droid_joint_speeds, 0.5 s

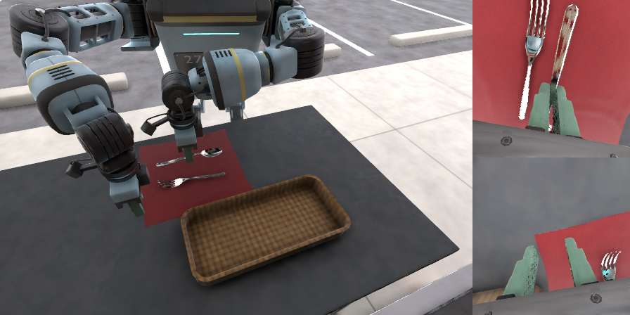R joints 134 24 -119 70 -70 73 116, 627 -195 65, 0 0 -100, -97 -25 0, 35. L joints 125 -1 -100 81 96 -80 2, 479 -82 65, 1 0 -100, -99 -17 -1, 6. Torso joints 350. Base. Camera 960 -3 552, -69 8 -72, 9 100 2

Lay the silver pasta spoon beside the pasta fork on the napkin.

[0.00, 0.00, 0.00, 0.00, 0.00, 0.00, 0.00, 0.68, -0.13, -0.03, -0.06, -0.13, -0.09, 0.07, -0.07, 1.00, 0.000, 0.000, 0.000, 0.000]
